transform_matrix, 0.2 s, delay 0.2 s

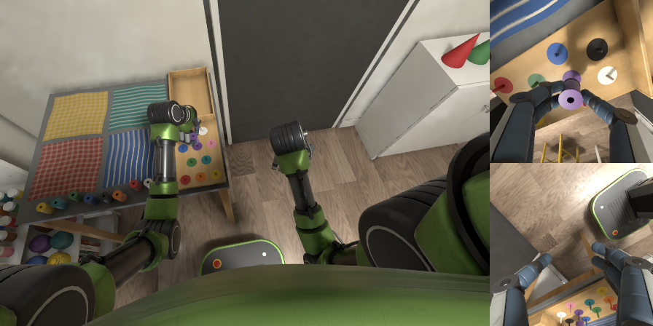R 418 -202 134, 0 0 -100, -87 50 0, 60, tips 0 -39 145, 12 38 146, -12 38 146. L 590 99 84, 0 0 -100, 83 -55 0, 21, tips 0 21 145, 12 -18 146, -12 -18 146. Base. Camera 94 -12 808, 43 -8 -90, -18 -98 0
right matrix: -0.499 -0.867 0.000 0.418 -0.867 0.499 -0.004 -0.202 0.003 -0.002 -1.000 0.134; gripper: 0.060; thumb: 0.000 -0.039 0.145; index: 0.012 0.038 0.146; middle: -0.012 0.038 0.146
left matrix: 0.551 0.835 0.002 0.590 0.835 -0.551 -0.002 0.099 0.000 0.002 -1.000 0.084; gripper: 0.021; thumb: 0.000 0.021 0.145; index: 0.012 -0.018 0.146; middle: -0.012 -0.018 0.146
base: 0.000 0.000 0.000

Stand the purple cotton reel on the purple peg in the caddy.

right gripper: 0.061; thumb: 0.000 -0.040 0.145; index: 0.012 0.039 0.146; middle: -0.012 0.039 0.146
left matrix: 0.551 0.835 0.002 0.590 0.835 -0.551 -0.002 0.098 0.000 0.002 -1.000 0.072; gripper: 0.006; thumb: 0.000 0.003 0.138; index: 0.012 -0.003 0.141; middle: -0.012 -0.002 0.140
